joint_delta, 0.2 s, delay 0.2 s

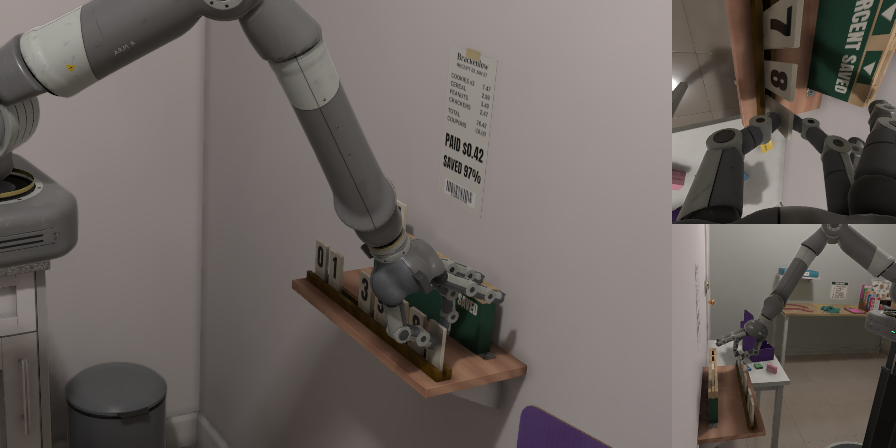R joints 44 51 19 105 -5 -3 -24, 667 -268 977, 52 -5 -85, 85 -9 53, 6, tips 0 -16 176, 30 113 166, 0 13 178, -30 107 171. Torso joints 938. Camera -416 -1457 1734, 56 75 -35, 82 -58 6

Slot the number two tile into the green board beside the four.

R491448501520527531529494t500508497i500487508m500490496r500501499
